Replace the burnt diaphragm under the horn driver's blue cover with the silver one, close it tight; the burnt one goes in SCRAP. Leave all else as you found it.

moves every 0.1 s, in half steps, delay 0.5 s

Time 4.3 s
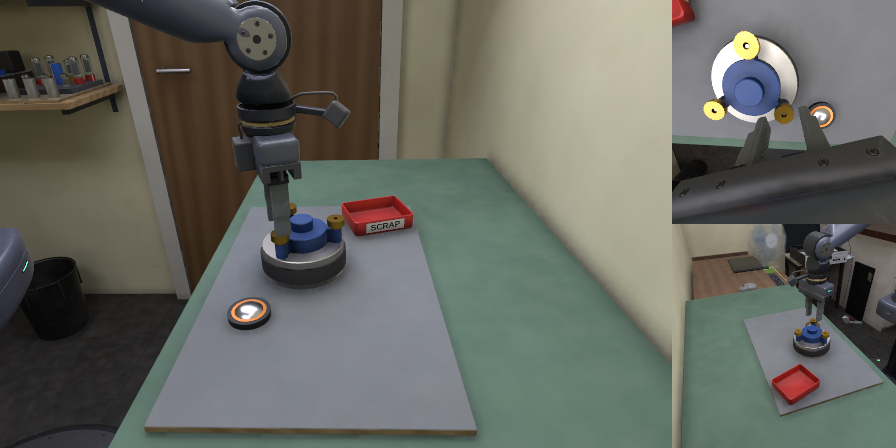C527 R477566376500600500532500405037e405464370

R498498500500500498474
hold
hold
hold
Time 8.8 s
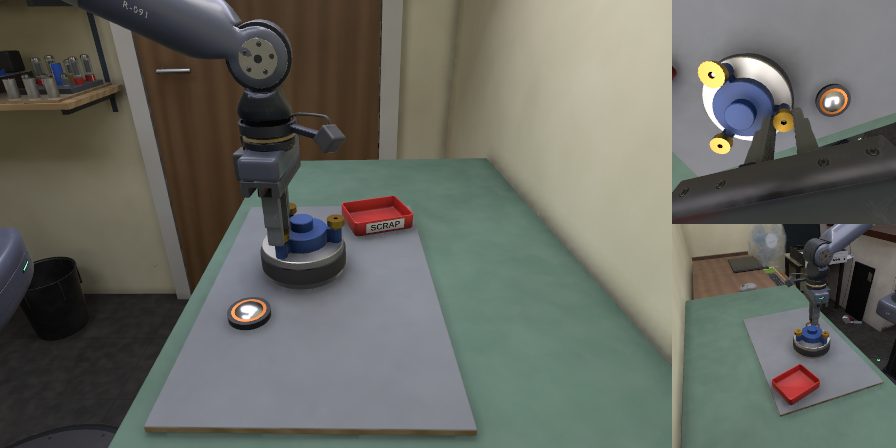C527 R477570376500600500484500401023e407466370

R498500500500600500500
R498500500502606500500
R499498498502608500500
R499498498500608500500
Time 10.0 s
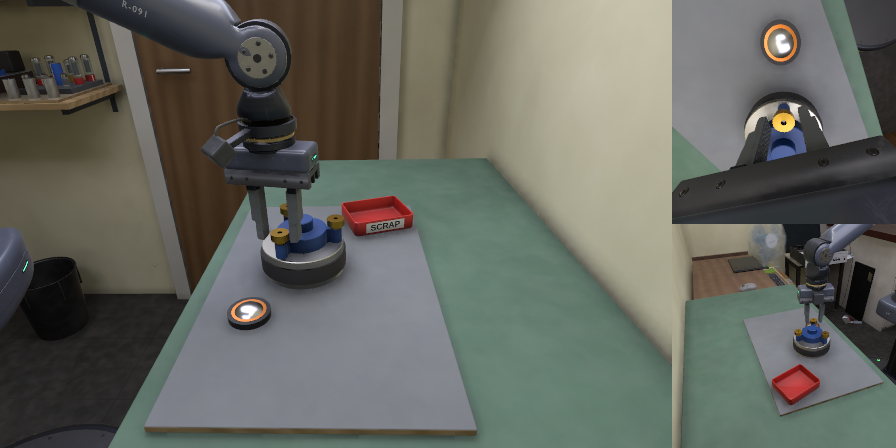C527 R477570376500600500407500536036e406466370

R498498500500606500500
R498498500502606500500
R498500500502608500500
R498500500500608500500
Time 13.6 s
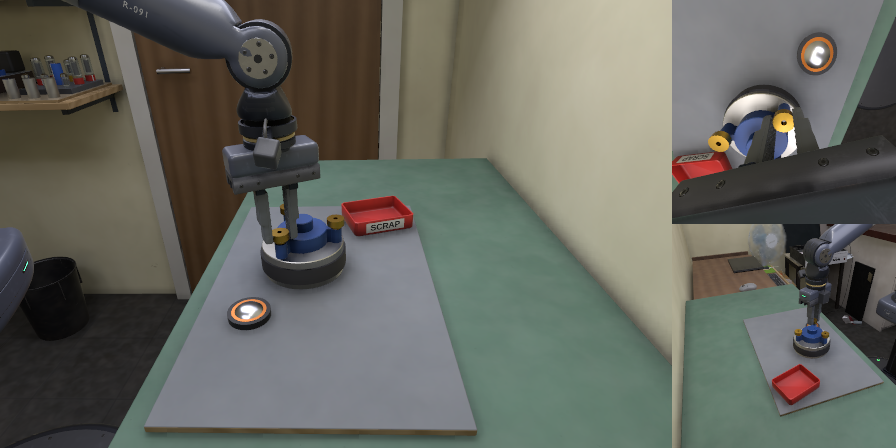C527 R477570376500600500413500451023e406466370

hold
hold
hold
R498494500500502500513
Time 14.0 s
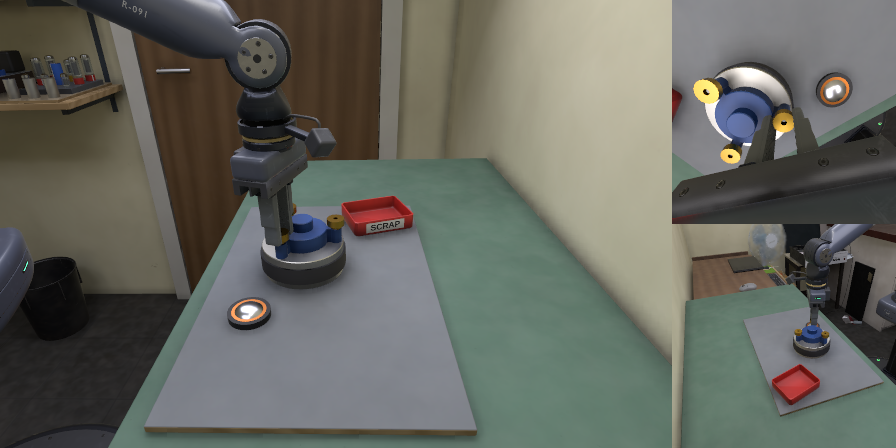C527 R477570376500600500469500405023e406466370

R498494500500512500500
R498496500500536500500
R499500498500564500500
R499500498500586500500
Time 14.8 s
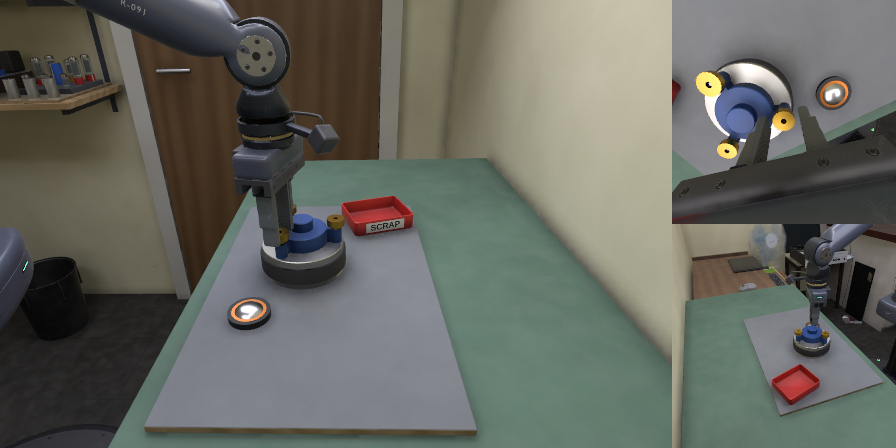C527 R477570376500600500464500407036e406465370

R498500500502606500500
R499498498502608500500
R498498500502608500500
R498498500502606500500
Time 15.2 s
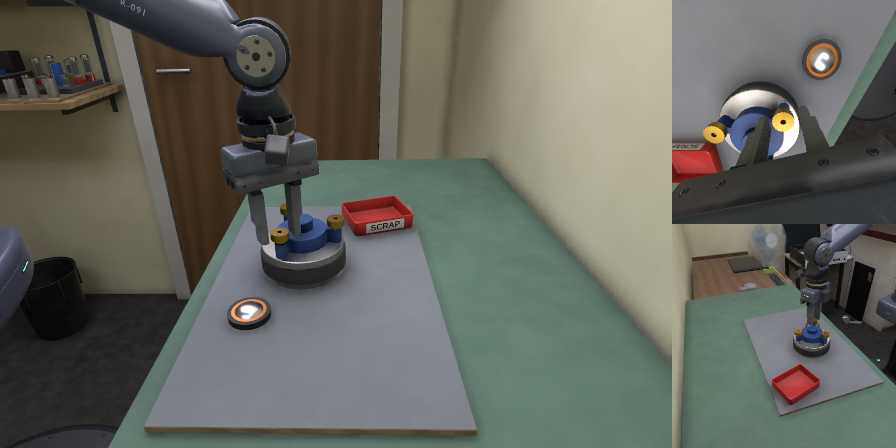C527 R477570376500600500410500457036e406465370

R498500500500608500500
R500500500500606500500
R500500500502606500500
R498498500502608500500
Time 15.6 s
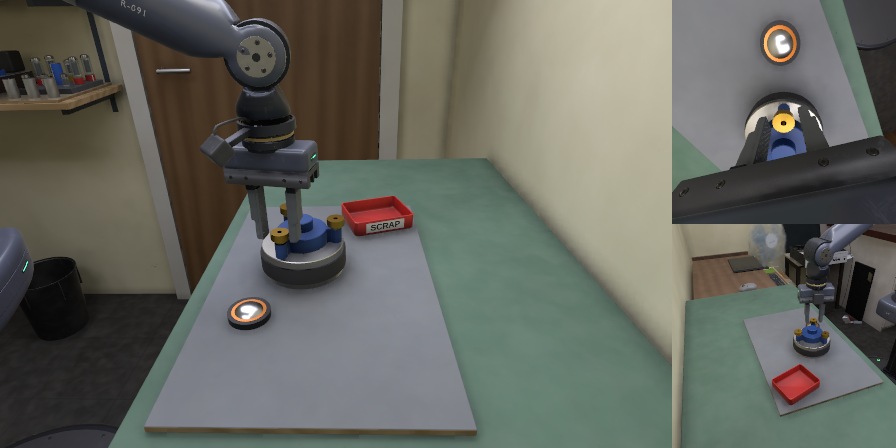C527 R477570376500600500407500536036e406465370

R499498498502606500500
R498498500502608500500
R498500500500608500500
R498500500500608500500
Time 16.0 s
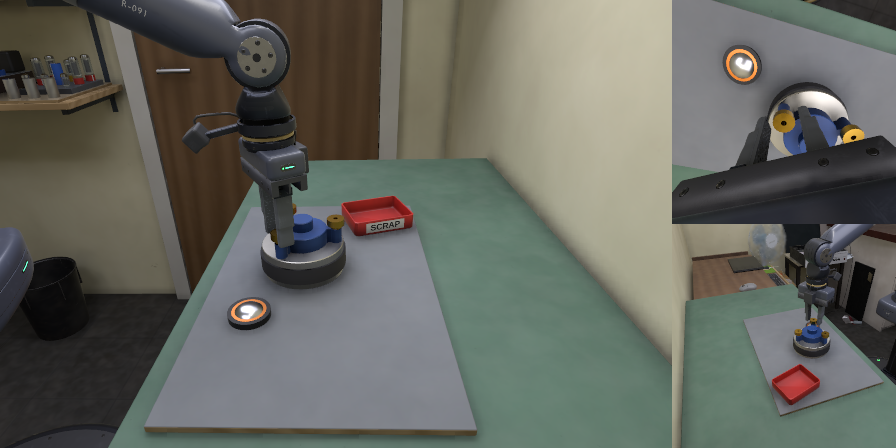C527 R477570376500600500462500592036e406466371

R498500500502608500500
R499498498502606500500
R499498498500606500500
R498498500500596500500
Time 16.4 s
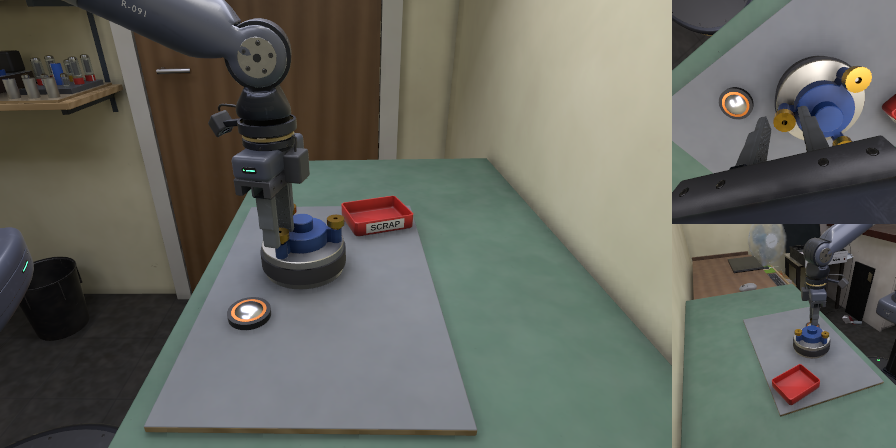C527 R477570376500600500541500591036e406466370

R498500500500580498476
R498500500500542498500
R498498500500504500500
R500498500500466500500
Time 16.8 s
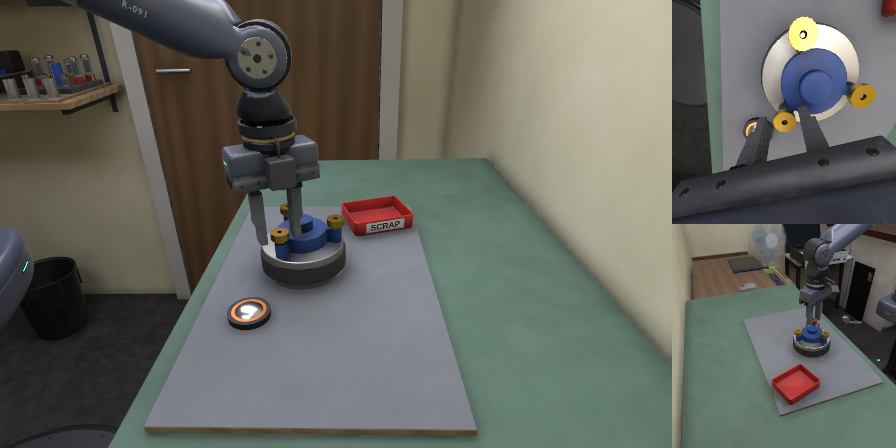C527 R477570376500600500594500533036e406466370

R500498500500436500500
R498498500500414500500
R498498500500400500500
R499498498498394500500
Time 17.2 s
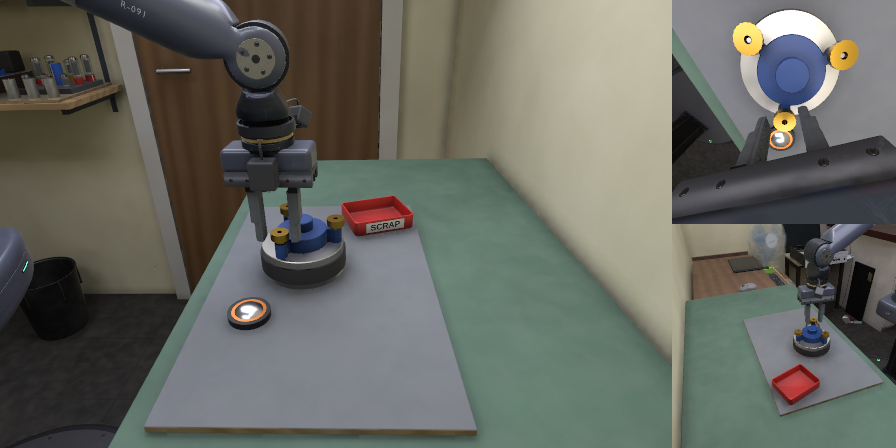C527 R477570376500600500599500488036e406466370

R497498497498394500500
R496498499498394500500
R496498499498392500500
R496498499498392500500
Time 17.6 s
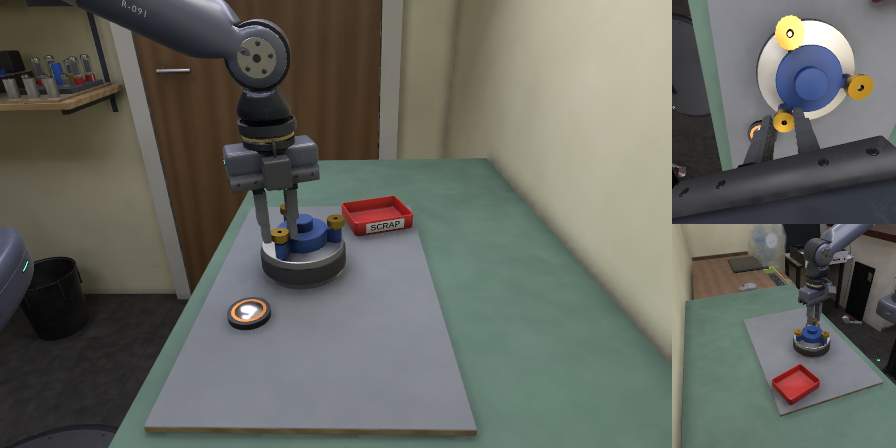C527 R477570376500600500592500539024e406466370

R497498497498394500500
R497498497498392500500
R497496497498392500500
R498496500496392499500
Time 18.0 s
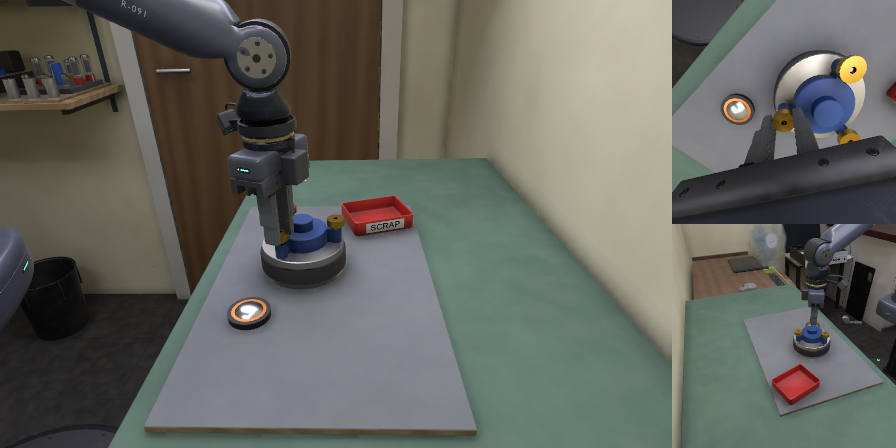C527 R477570376500600500535500594023e406466370

R498496500496394499500
R498496500498394500500
R497496497498392500500
R497496497499392498500
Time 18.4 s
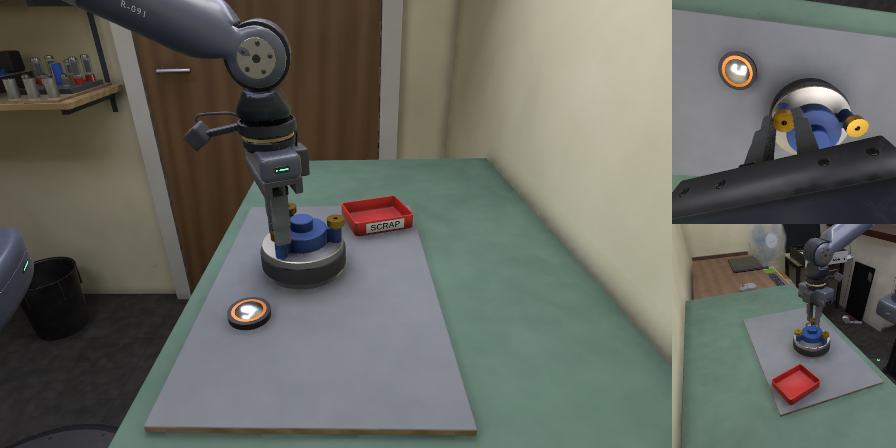C527 R477570376500600501455499589023e406466370

R497496497499392498500
R496496499499392498500
R498496500499392498500
R498496500499392498500
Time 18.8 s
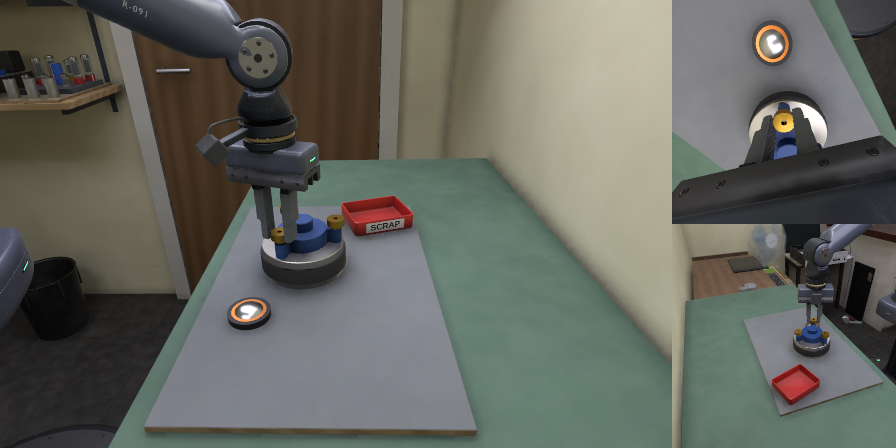C527 R477570376499600501404499529023e406466370

R496496499498394500500
R496496499498402500500
R496496499498418500500
R496496499500452500500
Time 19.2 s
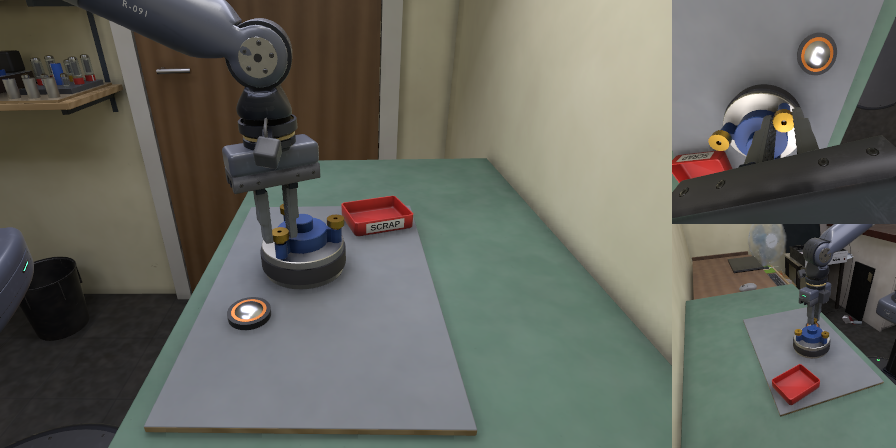C527 R477570376500600500413500451023e406466370

R497496497500484500500
hold
hold
R496496499500506500513
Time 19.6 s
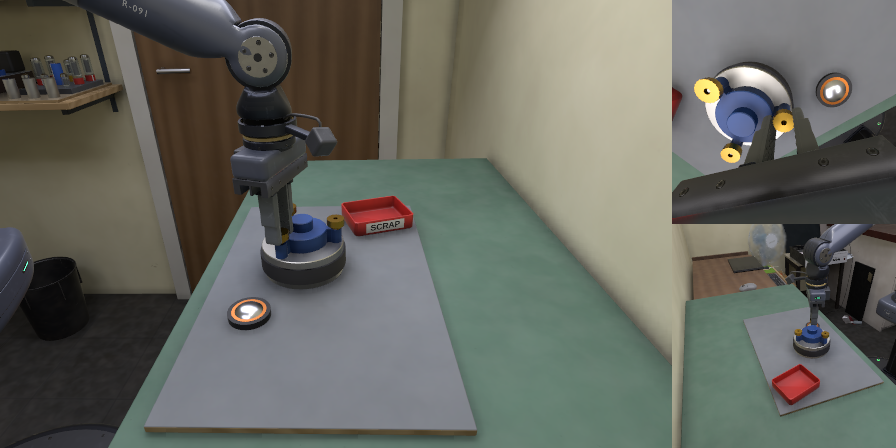C527 R477570376500600500471500404023e406466370

R496496499500514500500
R498496500500538500500
R500498498500566500500
R499500498500586500500
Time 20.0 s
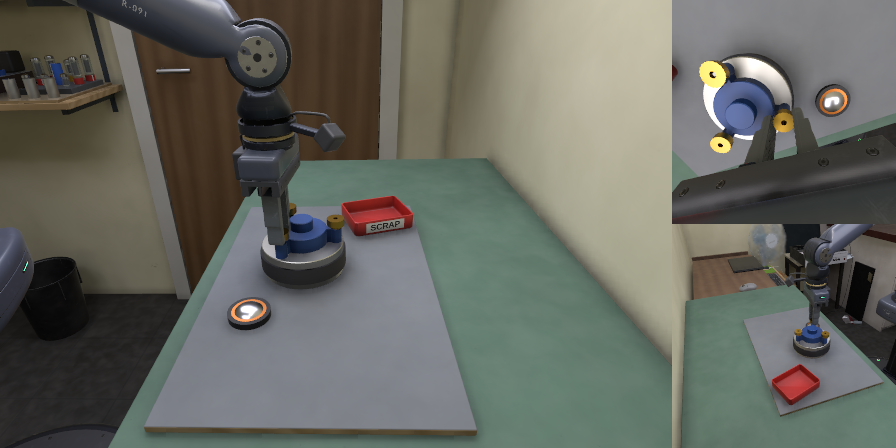C527 R477570376500600500485500401023e406466370

R498500500502600500500
R498500500502606500500
R498498500500606500500
R498498500500606500500
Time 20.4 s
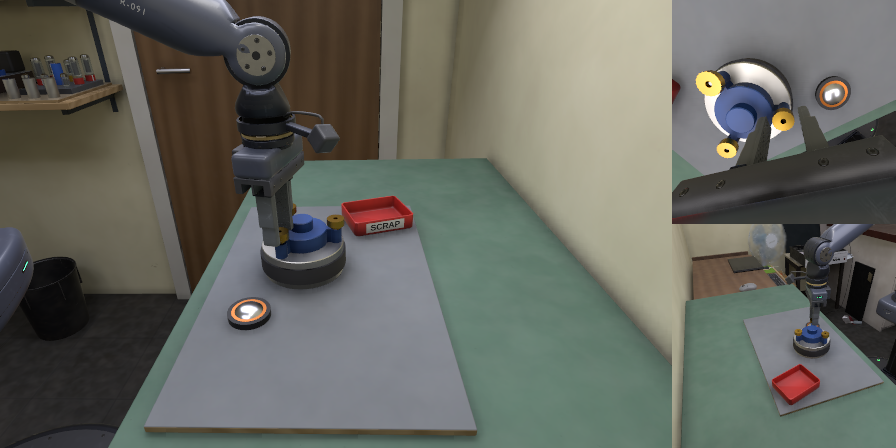C527 R477569376500600500464500407036e406465370

R498500500502608500500
R498500500502608500500
R498498500502608500500
R500498500500606500500
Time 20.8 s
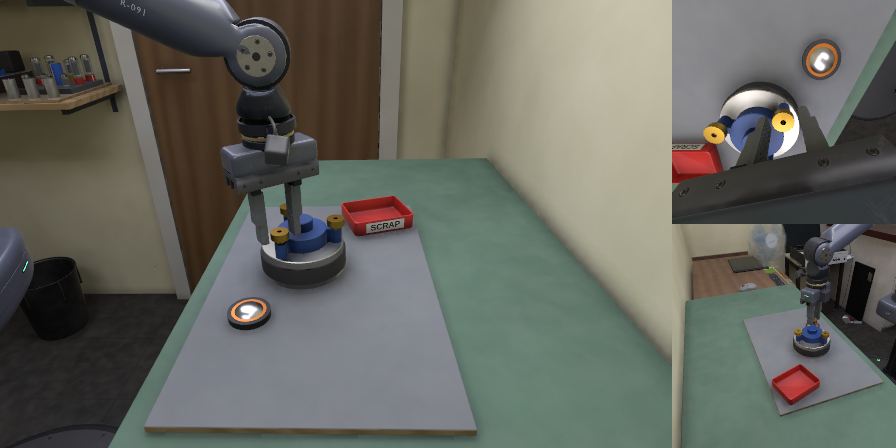C527 R477570376500600500410500457036e406465370

R500500498500608500500
R498500500502608500500
R498498500502608500500
R498498500502608500500
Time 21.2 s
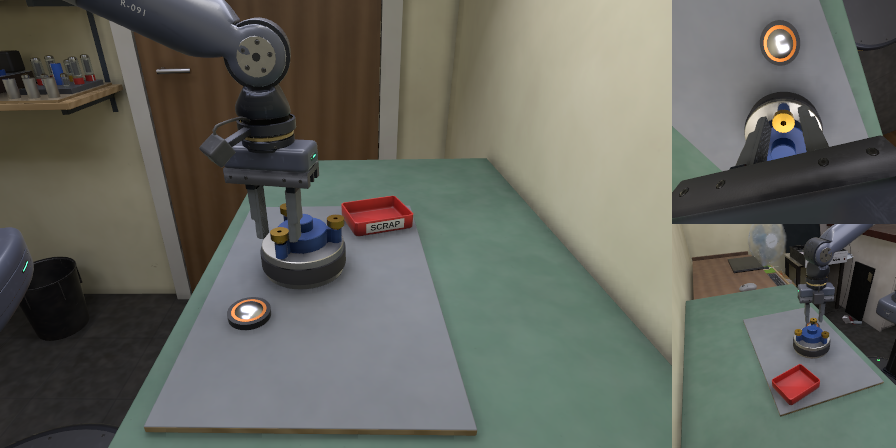C527 R477570376500600500407500536036e406465370

R498500500500606500500
R499500498500606500500
R498498500502606500500
R498498500502608500500
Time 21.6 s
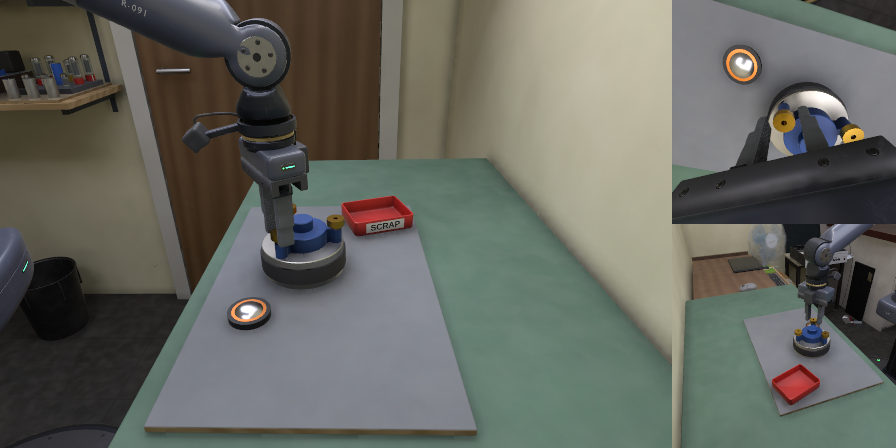C527 R477570376500600500462500593036e406466370

R498498500500610500500
R499500498500606500500
R498500500502604499500
R498500500502596499500
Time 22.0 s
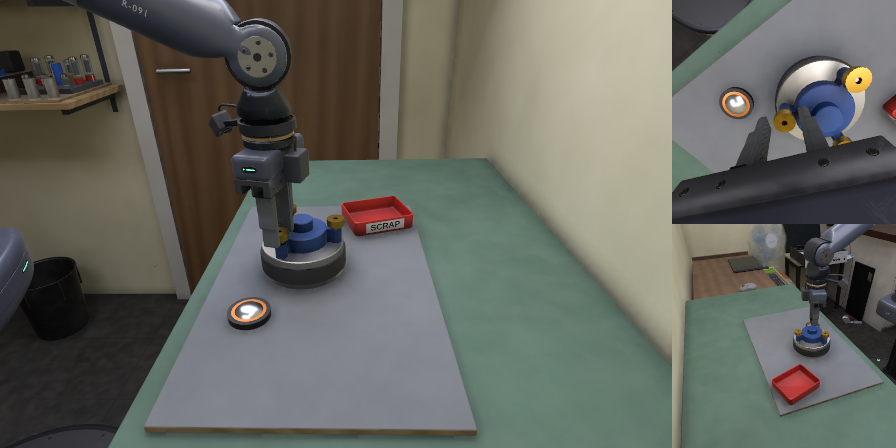C527 R477570376500600500540500592036e406466370

R498498500500580500476
R500498498500544500500
R500498500500502500500
R498498500500466500500
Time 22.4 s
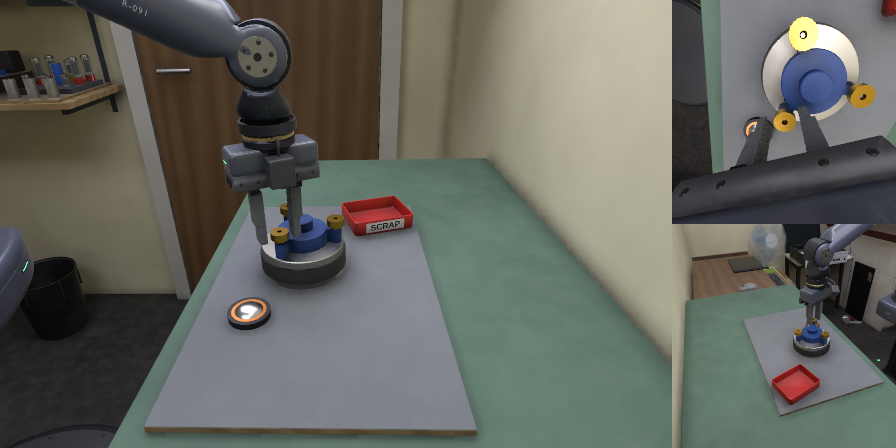C527 R477570376500600500597500523036e406466370

R498498500500436500500
R498498500500412500500
R498498500498398500500
R496498499498396500500
